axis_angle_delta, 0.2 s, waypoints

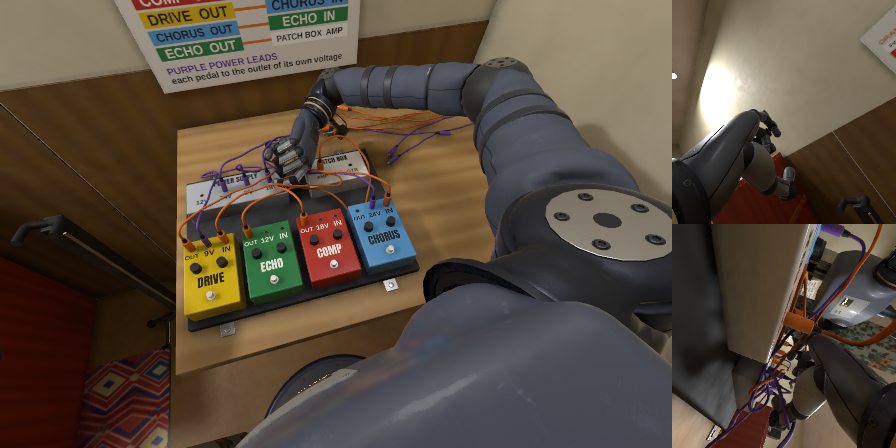R 511 -168 83, 26 90 -35, -96 29 4, 40, tips 15 8 109, 15 81 110, 7 44 74, -10 41 64, -21 39 58. L 521 286 228, 86 0 -50, -50 0 -86, 33, tips 15 -13 110, 15 -80 110, 7 -43 74, -10 -40 66, -21 -39 60. Base. Head -36 58. Camera 106 -40 531, 43 -31 -85, -59 -81 0

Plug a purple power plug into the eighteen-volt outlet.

right position: -0.6 -2.3 3.7; rotation: -0.96 0.30 0.00 11.8; gripper: 3.8; thumb: 0.0 0.1 0.0; index: 0.0 -0.1 0.0; middle: 0.0 0.0 0.0; ring: 0.0 0.0 0.1; little: 0.0 0.0 0.0
left position: 0.0 -0.1 0.0; rotation: -0.73 -0.40 -0.56 0.2; gripper: 3.4; thumb: -0.1 -0.1 0.0; index: -0.1 -0.1 0.0; middle: 0.0 0.0 0.0; ring: 0.0 0.0 -0.1; little: 0.0 0.0 0.0
base: 0.0 0.0 0.0
head: 0.1 -0.1
